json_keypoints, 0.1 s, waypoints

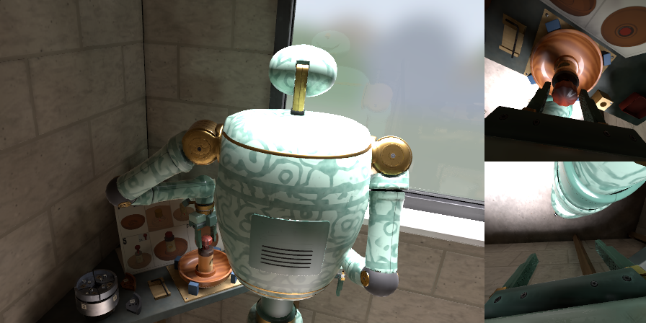R 179 -157 39, 0 1 -100, 0 100 1, 110. L 230 264 155, -7 -8 -99, 76 -65 0, 55. Base. Camera -941 53 953, 92 8 -38, 11 -99 5
{"right": {"points": [178.5, -157.6, 158.5, 178.7, -221.8, 38.1, 178.8, -91.8, 39.0]}, "left": {"points": [238.8, 273.4, 274.6, 258.8, 239.9, 155.1, 201.8, 288.5, 155.4]}, "base": [0.0, 0.0, 0.000]}

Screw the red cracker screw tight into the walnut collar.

{"right": {"points": [178.7, -156.9, 158.5, 178.7, -221.8, 38.5, 178.7, -91.8, 38.5]}, "left": {"points": [231.4, 274.2, 274.7, 268.8, 264.7, 155.1, 193.9, 264.1, 155.1]}, "base": [0.2, 0.1, -0.001]}
